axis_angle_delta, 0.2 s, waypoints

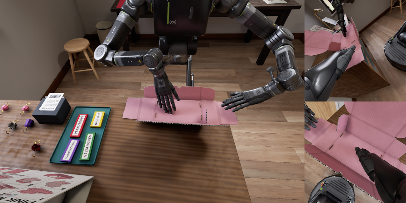R 370 -39 822, -44 32 -84, 90 12 -42, 30, tips 55 104 74, 27 143 97, 4 153 102, -18 145 97, -40 121 88. L 433 304 794, 1 -11 -99, -7 99 -11, 28, tips 56 -104 74, 27 -141 100, 4 -153 102, -18 -145 98, -40 -122 85. Base. Camera 1008 -70 1454, -67 -8 -74, -7 100 -4

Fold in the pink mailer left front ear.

right position: -0.8 -0.2 -1.2; rotation: -0.05 1.00 -0.09 5.4; gripper: 1.4; thumb: 0.0 0.0 0.0; index: 0.0 0.0 0.0; middle: -0.7 -0.9 0.8; ring: -0.6 -0.9 0.8; little: 0.0 0.2 -0.3
left position: -5.0 0.7 -0.9; rotation: 0.89 0.42 -0.19 0.8; gripper: 2.7; thumb: 0.0 0.0 0.0; index: 0.0 -0.2 -0.2; middle: 0.0 0.0 0.0; ring: 0.1 0.0 0.0; little: 0.0 0.0 0.0
base: 0.0 0.0 0.0
